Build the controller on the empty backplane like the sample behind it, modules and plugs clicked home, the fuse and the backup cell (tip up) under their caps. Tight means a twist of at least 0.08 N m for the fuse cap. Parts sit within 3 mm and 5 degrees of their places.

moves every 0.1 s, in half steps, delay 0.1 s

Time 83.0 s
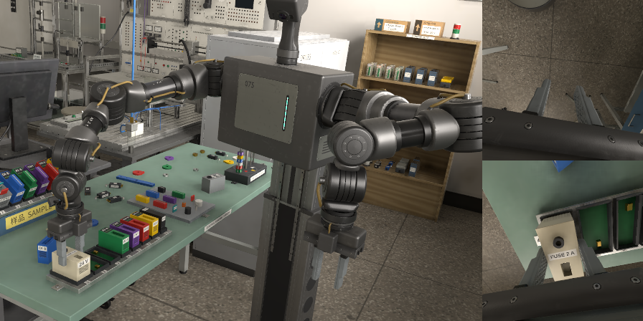C519 R403678538501600499546500589048e412582592 L557636467500600500583500444039e613549476

hold
R498532501
hold
hold
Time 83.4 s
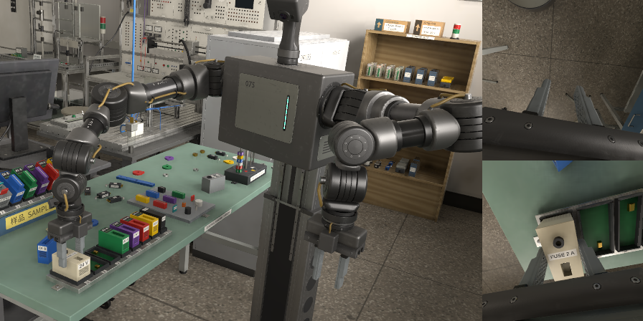C519 R403680538500600499546501589048e413583591 L557636467500600500583500444039e613549476

hold
R498518501
R498510501
R498504501
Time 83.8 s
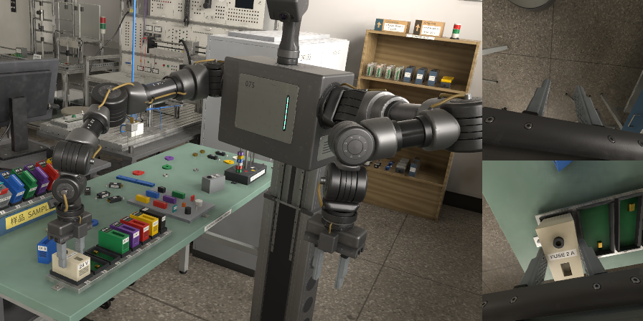C519 R403680538500600500546500589048e413583591 L557636467500600500583500444039e613549476

R498498501
R498496501
hold
hold
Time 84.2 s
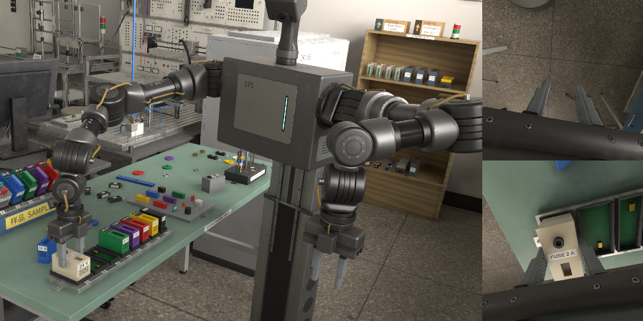C519 R403680538501600500546500589048e412582592 L557636466500600500583500444039e613549476

R500498500500500500510
R500500500500500500507
hold
R500496500
R500480500
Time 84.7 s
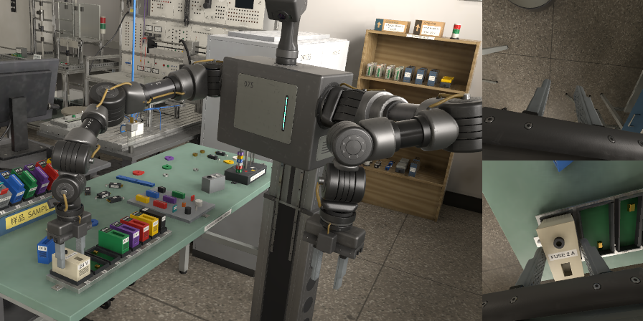C519 R403680538500600500546500589055e412582592 L557636466500600500583500444039e613549476

R499458503500502500500
R488442516500518500500
R474440531500538500511
R456454550502562499500e463472549
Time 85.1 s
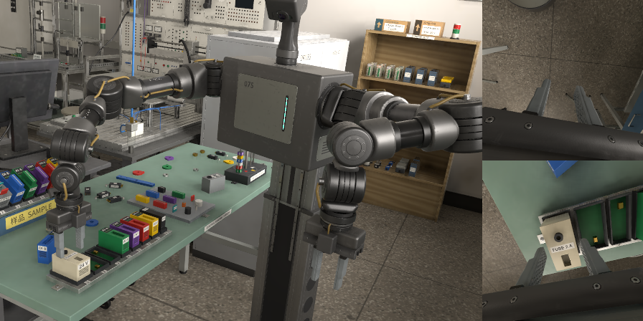C519 R402673539500600499550500587055e409578594 L557636466500600500583500444039e613549476

R446472565502578499500e460480557
R438488573502586499500e462486567
R438496573500590500500e463498571
R440506572500590500500e469506564
